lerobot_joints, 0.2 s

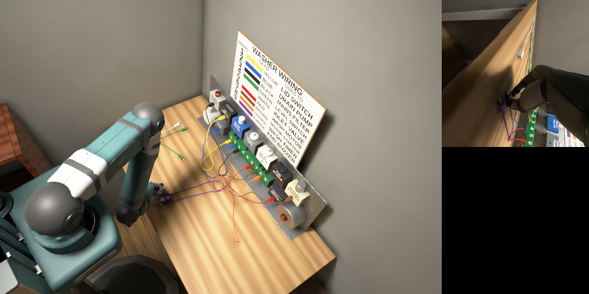R joints -20 89 128 -95 -61, 386 97 17, 68 -31 -67, 42 91 1, 2, tips 15 34 125, 16 57 126, 6 44 74. Torso joints 860. Base. Camera 110 -425 1134, 44 40 -80, 73 -68 7
{"j1.pos": -20.4, "j2.pos": 88.7, "j3.pos": 128.2, "j4.pos": -94.8, "j5.pos": -61.4, "grip.pos": 2, "thumb_x.pos": 15.0, "thumb_y.pos": 33.6, "thumb_z.pos": 124.6, "index_x.pos": 16.0, "index_y.pos": 57.5, "index_z.pos": 125.9, "middle_x.pos": 6.3, "middle_y.pos": 43.5, "middle_z.pos": 74.3, "t1.pos": 859.6, "forward.pos": 0.0, "left.pos": 0.0, "turn_left.pos": 0.0}

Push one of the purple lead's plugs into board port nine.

{"j1.pos": -20.4, "j2.pos": 88.7, "j3.pos": 128.2, "j4.pos": -94.8, "j5.pos": -61.4, "grip.pos": 0, "thumb_x.pos": 16.0, "thumb_y.pos": 44.5, "thumb_z.pos": 120.5, "index_x.pos": 17.4, "index_y.pos": 46.5, "index_z.pos": 121.3, "middle_x.pos": 6.3, "middle_y.pos": 43.5, "middle_z.pos": 71.8, "t1.pos": 859.5, "forward.pos": 0.2, "left.pos": 0.0, "turn_left.pos": 0.0}
